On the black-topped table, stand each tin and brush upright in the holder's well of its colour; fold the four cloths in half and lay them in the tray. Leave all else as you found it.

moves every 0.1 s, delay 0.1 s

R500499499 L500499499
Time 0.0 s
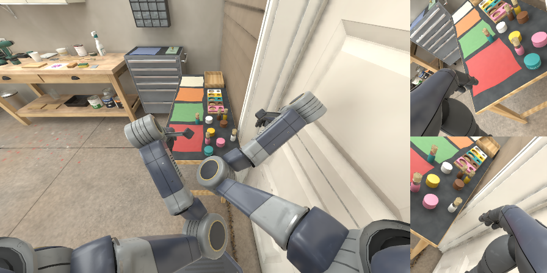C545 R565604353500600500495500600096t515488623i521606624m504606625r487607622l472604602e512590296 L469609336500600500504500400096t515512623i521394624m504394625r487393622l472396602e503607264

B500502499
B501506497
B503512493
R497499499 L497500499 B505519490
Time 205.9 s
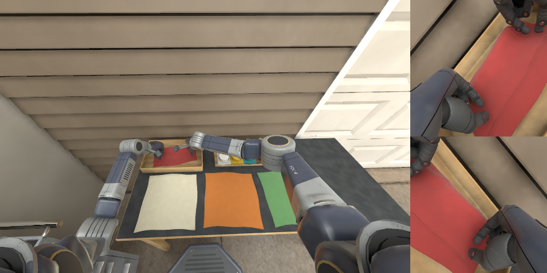C545 R482662373500600500462500593001t515535625i516558626m506544574r490540566l478539559e558585313 L439662366500600500469500405000t515464625i516441625m506456575r490459566l479461559e423624266

R501500500
hold
hold
L500500499
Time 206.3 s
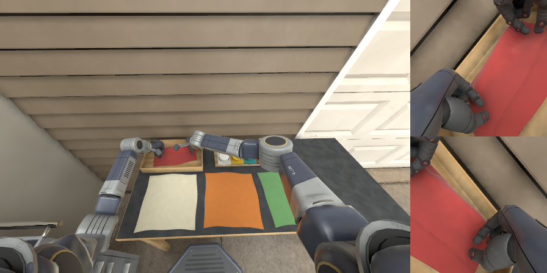C545 R482662374500600500462500593001t515535625i516558626m506544574r490540566l478539559e558585313 L439662367500600500469500405000t515464625i516441625m506456575r490459566l479461559e423624267

hold
R501500499 L501500499
R501501499 L501501498
R501502499 L501502498
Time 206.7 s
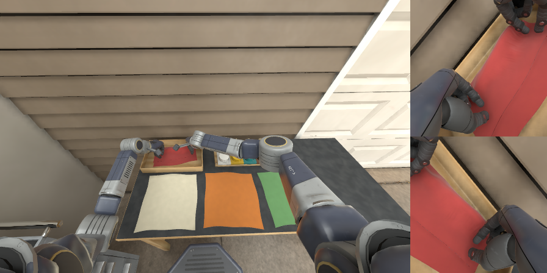C545 R482662374500600500462500593001t515535625i516558626m506544574r490540566l478539559e558585313 L439662367500600500469500405000t515464625i516441625m506456575r490459566l479461559e423624266

R500502499 Lt500501499
R500503499 L501502499
hold
hold
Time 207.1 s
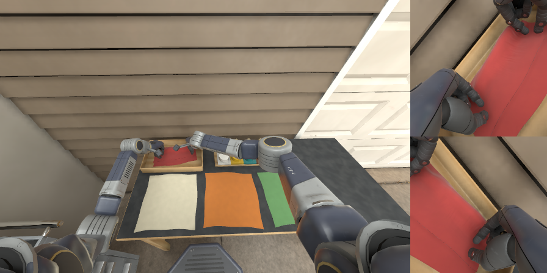C545 R482663375500600500462500593001t515535625i516558626m506544574r490540566l478539559e557586313 L438663367500600501469501405000t515464624i516441625m506456575r490459566l479461559e423624267

Li500501500
R501502499t500501499 Lt501496499i501505498m500500498r500500499l500500499
Lt501492498i501509497m500500497r500500497l500500497
Lt501490497i501509497m500500497l501500497
Ri500501500 L500501499t501491497i501507497m500500497r500500497
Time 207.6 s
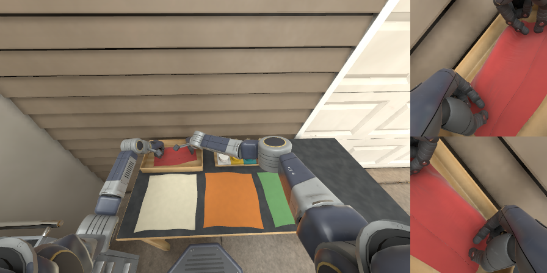C545 R482663375500600500462500592001t515535624i516558626m506544574r490540566l478539559e557586313 L439663367500600501469501405000t515462623i517446624m506456573r490460565l479461558e423624267

Lt501494498i501505498m500500497r500500497l501499498
Rt501500500 Lt500496499i500503499m500500497l501500498
Lt500497499m500500497r500500497l500500498
R501501498i500502500 Lt500498500i500502500m500500497l500500498
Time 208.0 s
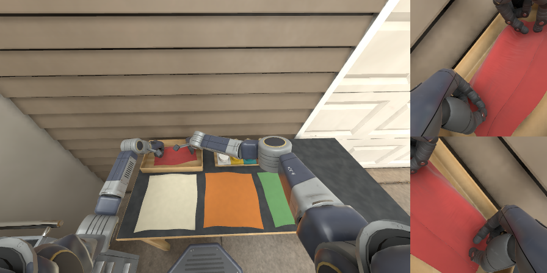C545 R482663375500600500462500593000t515535624i516558625m506544574r490540566l478539559e557586313 L438663367500600500469500405000t515459622i517448623m506456569r490460561l479461555e423624267

R501501496 L501500498t500499500i500501500m500500497r500499497l500500498
R501501493t501500501 L501500496t500500501m500500497l500499498
R501501491t500499501i500500499 L501500494t500501500i500499500l500499499
R502501490t501503499i501494498m500500499r500500499 L501500493t500502501i500499501m500500501r500499501l500499501
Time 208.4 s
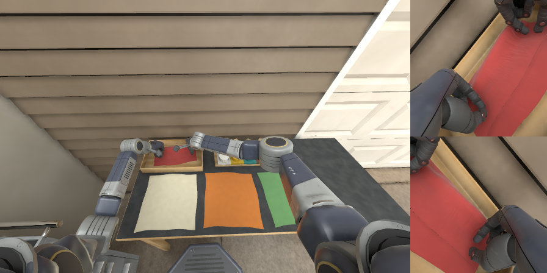C545 R482663373500600500462500593000t515537624i516560625m506544574r490540566l478539559e558586313 L439663366500600501469500405000t515459623i517447624m507456565r490459558l479460552e423624266

R502501490t501507497i502490497m500500497r500500497l501500497 L501500494i500499501m500500503r500500502l500500502
R502500490t501508497i502489497 L500500494t500502501i499499501m500500504r500500503l500501503
R501500491t500508497i501490497m500500497r500500497 L500501495m500500504r500501503l501501503
R501500493t500506498i500493498m500500497r500500497l501501497 L501501495i500499500r500501503
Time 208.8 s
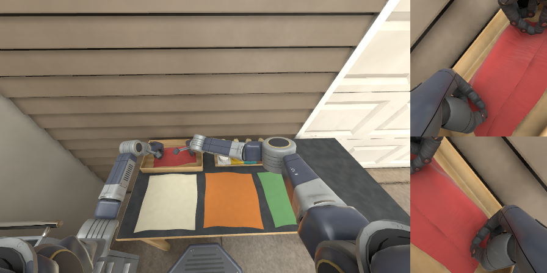C545 R483663369500600500462500592000t516542622i517552623m506544572r490540563l479539557e561587312 L439663364500600501469501405000t515461624i516446625m507456568r490459561l478460555e424625264

Rt500505499i500495498m500500497 Lm500500502l501500502
R501499498t501503500i501496499m500500497r500500497 Lm500500502r500500502l500500502
Rt500501500i500498499m500500497r500500497l500500498
Rt500499500i500499500m500500497r500501498
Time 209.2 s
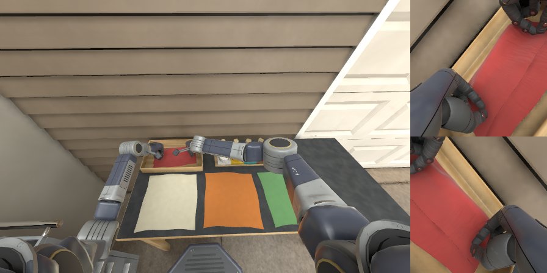C545 R483663368500600500462500593000t515541623i517553624m506544568r490540560l479540554e561587312 L439663364500600501469501405000t515461624i516446625m507456571r490460563l479461557e424626263

Rt500499500i500500501l500501499 Lm500500501r500500501
R500500498t500498501i500501501m500500501r500501501l500500501
R501500495t500498501i500502500m500500503r500501502l500500502 L500501496l500500501
R501500491m500500504r500500503l500499503 L501501494t500502501
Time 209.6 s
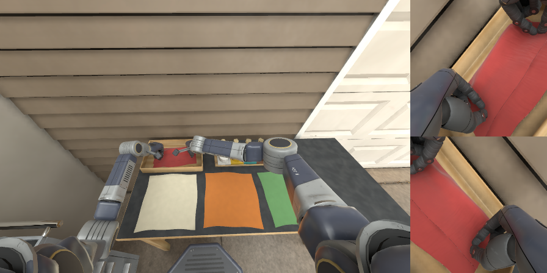C545 R483663367500600500462500593000t515540623i517553625m506544567r490541560l479540554e562587312 L439663363500600501469501405000t515460624i516446625m507456573r490460565l479461558e424626263

R501500488m500500503r500500503l500499503 L501501493
R500500487i499501501m500500503r500499503e503499500 L501501492
R501500489t500498501l500500502 L500501493
R501500491m500500502 L500501494
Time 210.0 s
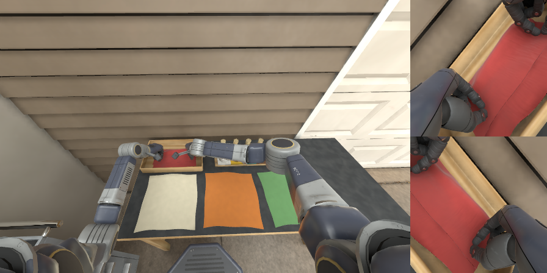C545 R483663363500600500462500593000t515540623i516555625m506544571r491540563l478539557e563587312 L439663361500600501469501405000t515460624i516445625m507456573r490460565l478461559e425627261

Rr499500501
Lm500500501
Rm500500501r500500501l501500501
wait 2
R500499499t500494501i499504501r500500501 L501499499t500506501i499495501r500500501
R500496499t500487501i499512501m500500501l500500501 L501497499t500513501i499488501
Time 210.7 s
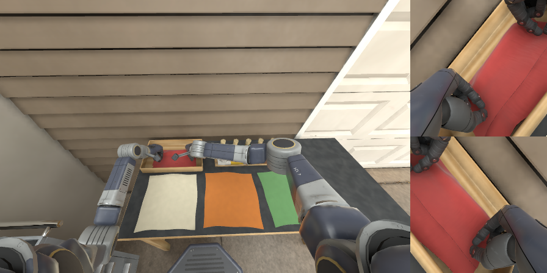C545 R483663362500600500462500593000t515539624i516555625m506544573r490540565l479539559e564587312 L439663360500600501469500405000t515460624i517445625m507456573r490460565l478461559e425627260

R500493499t500483501i499516500r500500501 L500494500t500517501i498484501m500500501l500500501
R501490501t500487500i499514499m500500501 L500490500t500515500i499486500
R501488502 L500487502t500508500
R500487505 L499487504i500497500
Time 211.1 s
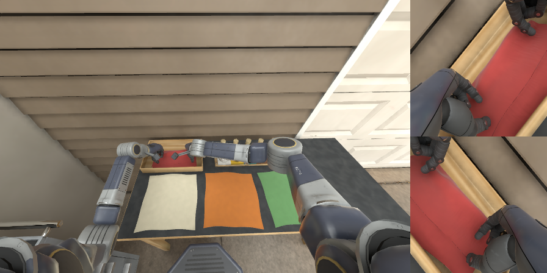C545 R483661362500600500462500593017t515524625i515569625m506544574r490540566l479539559e565586312 L439661360500600500469500405017t515476625i515431626m507456574r490460566l478461560e425627261

R500490510500502500500 L498489509500498500500
R500493515500504501500 L496493514500496499500
R500495517500505501500e489495503 L495495517500495499500
R501496517500504501500 L495496516500496499500
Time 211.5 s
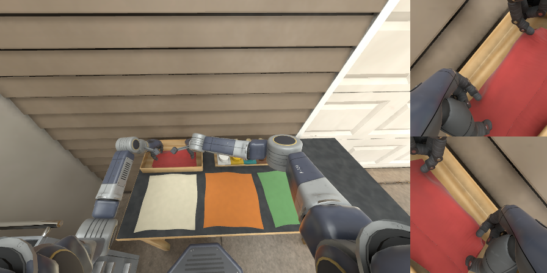C545 R483657366500600500465500594022t515522624i515572625m506544574r490540566l479539559e563584313 L437656365500600500472500404022t515479625i515427626m507456574r490460566l478461560e423624265

R500497515500503501500 L496496514500496500500
R501498513500503501500 L497496512500497500500
R501497510500503500500 L497497510500498500500
R501498508500502500500 L498498508501498500500
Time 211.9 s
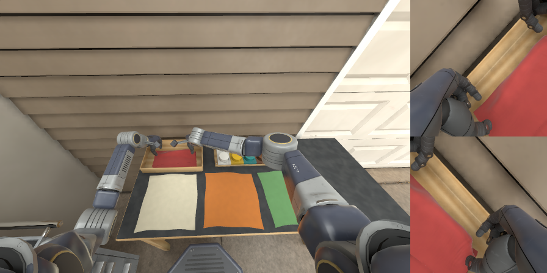C545 R483655374499600499470500595022t515522624i515572625m506544574r490540566l479539559e560583313 L435655371501600499477500403022t515479625i515427626m507456574r490460566l478461560e422621271

R500499504 L499499504
R500499500
L501499499500500500500
hold
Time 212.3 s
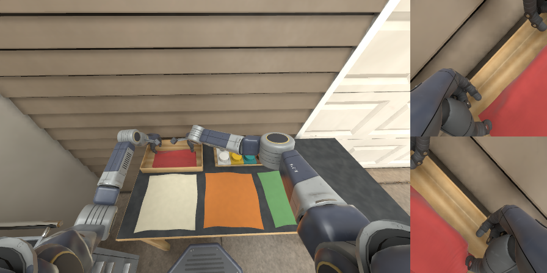C545 R482655376499600499472501596022t515522624i515572625m506544574r490540566l479539559e558583313 L435655374502600500479500402022t515479625i515427626m507456574r490460566l478461560e422620273

hold
R498502498500498500500 L503502499500502501500
R495504496501495499500 L504505499500505501500
R493506495501493499500 L506508499501507501500
R493508495500493499500 L506509499501507501500
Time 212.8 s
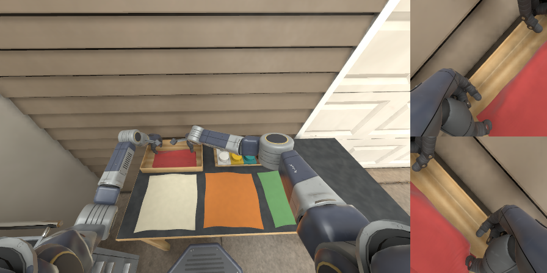C545 R481656376499600500468500595022t515522624i515572625m506544574r490540566l479539559e557583313 L435656374501600500476500403022t515479625i515427626m507456574r490460566l478461560e422619273

R496510496 L505510499
R499510498 L503509499500501500500
R500509499 L502508499
R501507499 L501505500
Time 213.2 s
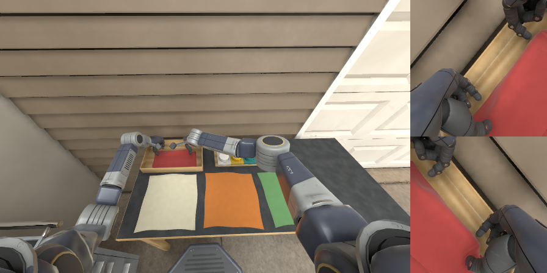C545 R479660374500600499462501593022t515522624i515572625m506544574r490540566l479539559e555586313 L437661374500600500470500405022t515479625i515427626m507456574r490460566l478461560e422620273

L500502499
R501500499 L500500499
hold
hold
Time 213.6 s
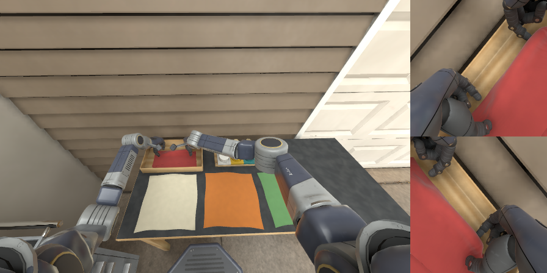C545 R479662374500600499463501593022t515522624i515572625m506544574r490540566l479539559e555587312 L437662374500600500470500405022t515479625i515427626m507456574r490460566l478461560e423620273

Rt500505500i500497500 Lt500493500i500506500
Rt500506500i500496500 L501499500
Rt500506500 Lt500493500i500507500
Rt500505500i500496500 L501499500t500494500i500507500
Rt500504500i500496500 L501499500t500494500i500507500
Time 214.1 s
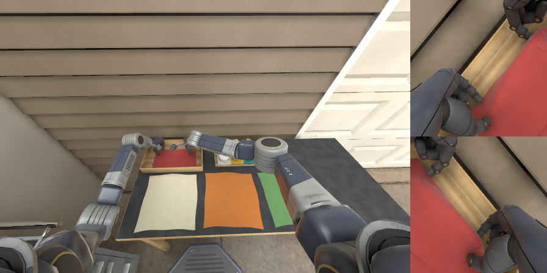C545 R479662374500600499463501593015t515527624i515569625m506544574r490540566l479539559e555587312 L437662374500600500470500405013t515473625i515433626m507456574r490460566l478461560e423620273

Rt500504500i500496500 L501499500t500494500i501507500
R500499500t500504500i500496500 L501499500t500494499i501507499
Rt500504500i500496500 L501499501t500494499i501507499
Rt500505500i500496500 Lt500494500i500506500
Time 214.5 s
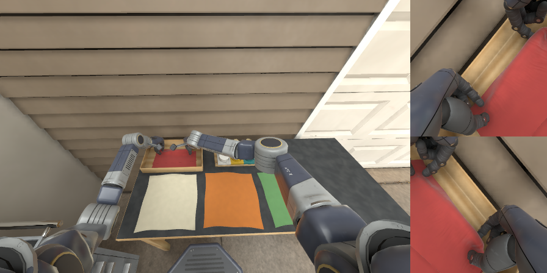C545 R479662375500600499463501593008t515532625i515565625m506544574r490540566l479539559e554587312 L437662375500600500470500405002t515466625i516442626m507456574r490460566l478461560e423620273

Rt500505500i500496500 L501499500t500496500i500504500
Rt500505500i501496500 Lt500496500i501505499
R501499499t500505500i501495500 L501499500t500495500i501506498
Rt500505500i501495500 Lt500494500
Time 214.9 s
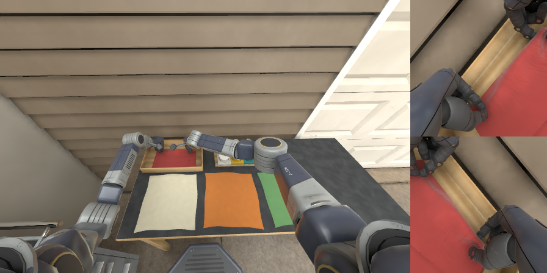C545 R479662375500600499463501593000t515537625i516560625m506544574r490540566l479539559e554587312 L437662375500600500470500405000t515461625i516448626m507456574r490460566l478461560e423619274

Rt500505500i500495500 Lt500493499
Rt500507500i500495500 Lt500493499
Ri501494500 Li501504499
Rt500506499i501493499
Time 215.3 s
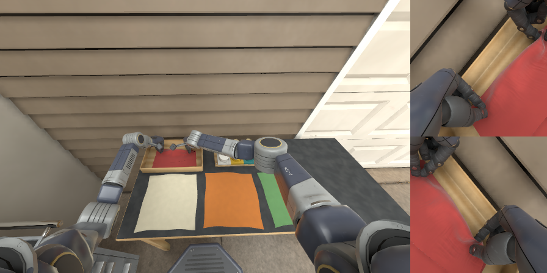C545 R479662375500600499463501593000t515541625i516557626m506544574r490540566l479539559e554587312 L437662375500600500470500405000t514459626i516448626m507456574r490460566l478461560e423619274

Ri501491498 Lt501493498
Rt500509498 Lt501489497i501510497m500500498r500500499l501500499
Rt501514496i502488496m500500498r500500499l500500499 Lt502485495i502515495m500500497r500500497l501500497
Rt501519494i503484494m500500497r500500497l500500497 Lt502484494m500500497
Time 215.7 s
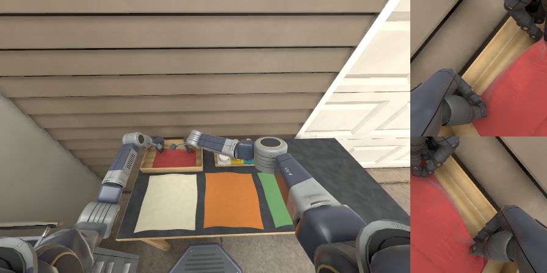C545 R479662375500600499463501593000t515541626i516556627m506544574r490540566l479539559e554587312 L437662375500600500470500405000t514457625i517447626m507456574r490460566l478461560e423619274

Ri503483494m500500497 Li503515494m500500497r500500497l501500497
Rm500500497r500500497 Lt502484495m500500497r500500497l501500498
Rm500500497r500500497l501501498 Lm500500497l500500498
Rm500500497l501501498 Lm500500497r500500497l500500498
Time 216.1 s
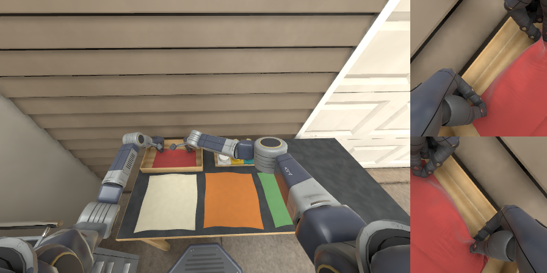C545 R479662375500600499463501593000t515543626i516557627m506544571r490540563l479539557e554587312 L437662375500600500470500405000t514457625i518448626m507456570r490460562l479461556e423619274

Rm500500497r500500497l501501498 Lm500500497l500500498
Rm500500497r500500497l500500498 L501498499t502486495
Rm500500497l500500498 L500495499t501497498i499506498m500500501r500500501l500500501
Rm500500497r500501498l500500498 L499493499t501511500i498487501m500501505r500500502l500501502
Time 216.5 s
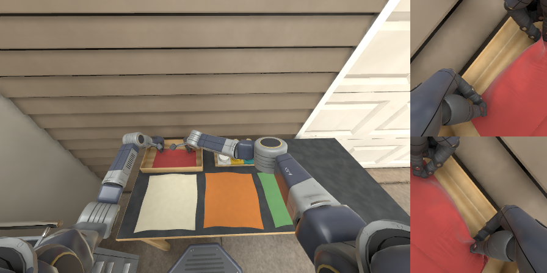C545 R479662375500600499463501593000t515543626i516557627m506545567r490540559l479541554e554587312 L437662375500600500470500405000t514456625i519447626m507456567r490460559l479460554e423619274

Rm500500497l500501498 L499493499t500526499i497478500m500501507r499499505l500501505
Rm500500497r499501498 L499494499t501523499i498478499
Rr499501499 L498496498t500517499i498485499m500500503r500500504l500499503
Rl500501499 Li499494499r500500502l500500501
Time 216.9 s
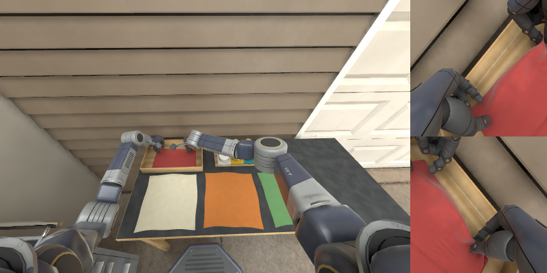C545 R479662375500600499463501593000t515543626i516557627m506545564r490541557l479541552e554587312 L437660375500600500470500405018t515476625i516429626m507457573r490459563l479461558e422619274

Rr500502499 L499500498r500500502l500500501
Lr500500501
L500499499
hold
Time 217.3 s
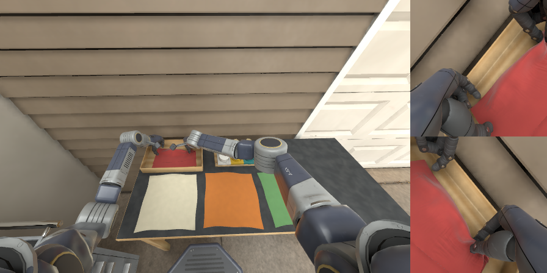C545 R479662375500600499463501593000t515543626i516557627m506545563r490543556l478542551e554587312 L436660375500600500470500405028t515483624i515423625m507457574r490460566l478461560e422619274

L501500499
L501502499
L501503499
L501504499
L501504499
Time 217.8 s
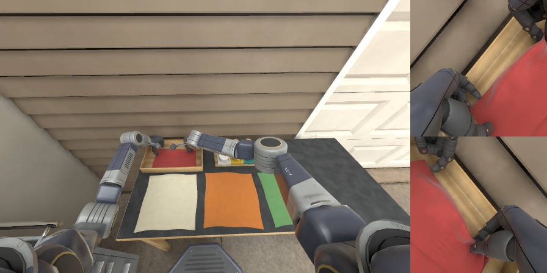C545 R479662375500600499463501593000t515543626i516557627m506545563r490543556l478542551e554587312 L436661375500600500470500405028t515483624i515423625m507457574r490460566l478461560e422619274

L501504499
hold
hold
hold
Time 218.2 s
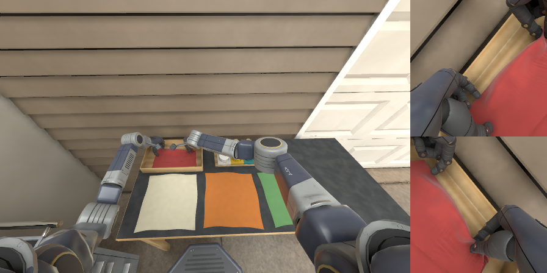C545 R479662375500600499463501593000t515543626i516557627m506545563r490543556l478542551e554587312 L436662375500600500470500405028t515483624i515423625m507457574r490460566l478461560e423619274

hold
L501500498
L501501497
L501502497
L501502498
hold
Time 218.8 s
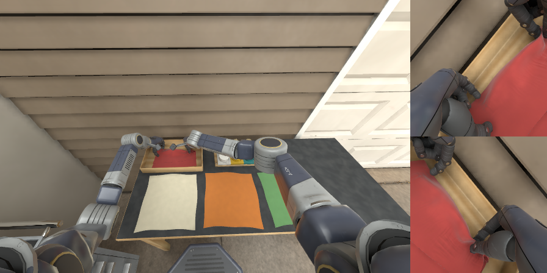C545 R479662375500600499463501593000t515543626i516557627m506545563r490543556l478542551e554587312 L436663375500600500470500405027t514482624i515423625m507457574r490460566l478461560e423620273

L501503499t501502500
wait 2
Lt501496500i500505500
L500502498
hold
Lt500496500i500504500
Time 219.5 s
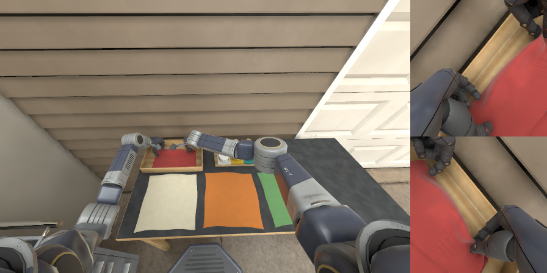C545 R479662375500600499463501593000t515543626i516557627m506545563r490543556l478542551e554587313 L436663375500600500470500405025t515482624i515427625m507457574r490460566l478461560e423620274

L501502499i500504500
Li500504500
Lt501496500i500505500
Lt501496500
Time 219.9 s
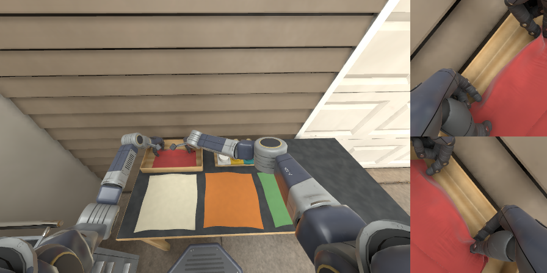C545 R479662375500600499463501593000t515543626i516557627m506545563r490543556l478542551e554587313 L436663375500600500470500405021t514480624i515431625m507457574r490460566l478461560e423620274

Lt501496500i500505500
Lt500495500i500505500
Li500505500
Lt501495500i501505500
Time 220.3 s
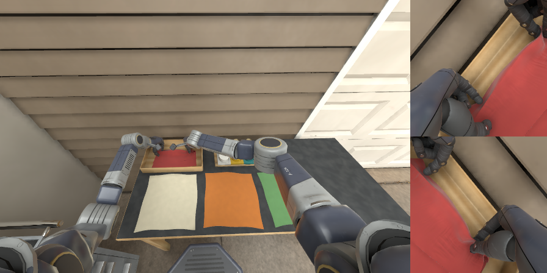C545 R479662375500600499463501593000t515543626i516557627m506545563r490543556l478542551e554587313 L436663375500600500470500405017t514478624i515436625m507457574r490460566l478461560e423620274

Lt501495500i501505500
Lt501495500i501505500
Lt500494500i500506500
Lt500494500i500506500
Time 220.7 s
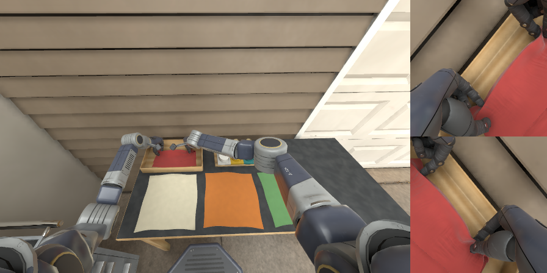C545 R479662375500600499463501593000t515543626i516557627m506545563r490543556l478542551e554587313 L436663375500600500470500405011t514475624i516441626m507457574r490460566l478461560e423620274

Lt501494500i501506500
Lt501494500i501507499
Lt501493500i501507498
Lt501493499
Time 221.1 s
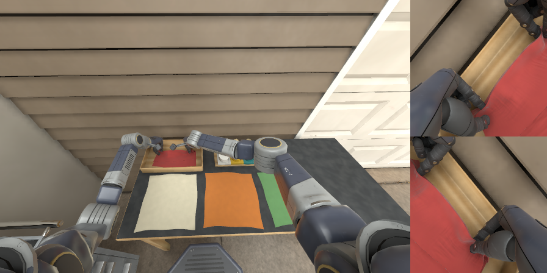C545 R479662375500600499463501593000t515543626i516557627m506545563r490543556l478542551e554587313 L436662375500600500470500405003t514471625i517448626m507457574r490460566l478461560e422620274

L501502499t501496499i500501500
Lt501492498i501505499m500500499r500500499l501500499
Lt501488497i502510497m500500497r500500497l501499497
Lt501487496i502511495
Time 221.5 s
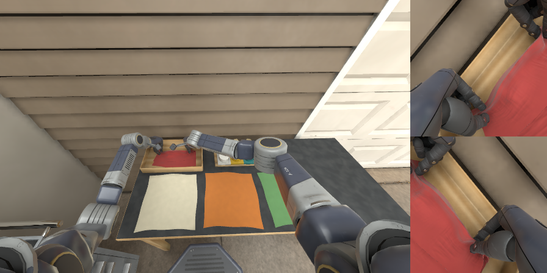C545 R479662375500600499463501593000t515543626i516557627m506545563r490543556l478542551e554587312 L436662375500600500470500405000t515468625i517450625m507457574r490460565l479461559e423620274

Lm500500497r500500497l501500497
Lt501486496i501511495m500500497r500500497l501500498
L500503498m500500497l500500498
Li502512495m500500497r500500497l500500498
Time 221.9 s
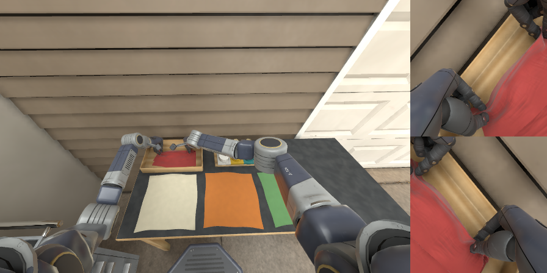C545 R479662375500600499463501593000t515543626i516557627m506545563r490543556l478542551e554587312 L436663375500600500470500405000t515466624i517451625m507457569r490460561l479461555e423620273

Lm500500497l500500498
Lm500500497r500499497l500499498
Lm500500497l500499498
Lr500499498
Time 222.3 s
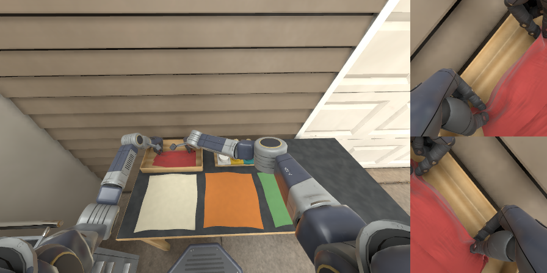C545 R479662375500600499463501593000t515543626i516557627m506545563r490543556l478542551e554587313 L436663375500600500470500405000t515466624i517450625m507457566r490459558l479460553e423620273

Lm500499498l500499499
Lr499499499l500499499
hold
Lm500499499r500499499l500499499
L501502499r500499499
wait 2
R501498499t501518493i503481493 L500500499t502485496i503514494
R501496499t502519493i504480493 L500498499t502483495i503516493
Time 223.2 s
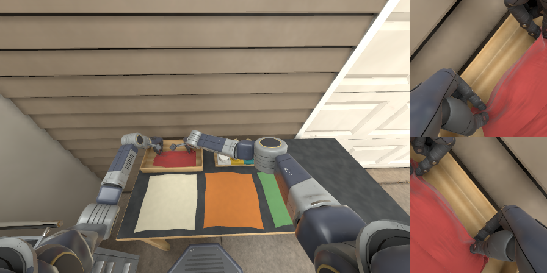C545 R479662375500600499463501593000t515543626i516557627m506545563r490543556l478542551e554587313 L436662375500600500470500405000t515466624i517450625m507455563r490457556l478458551e423620273

R501494499t502520493e501494502 L500496498
R501492498 L500493498
R501490496i495482493 L500490497
R502490495t504516494 L500488496
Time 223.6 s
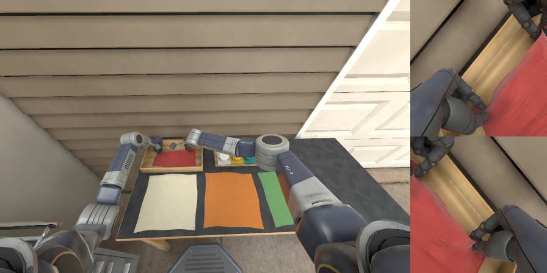C545 R479660374500600499463501593000t512547624i526552626m506545562r490543556l478542551e555584313 L436661374500600500470500405000t515465625i517450625m507455563r490457556l478458551e422620273

R502489494 L501488494
R501488492 L501487492
R501487490 L501487490
R501487488 L501486489
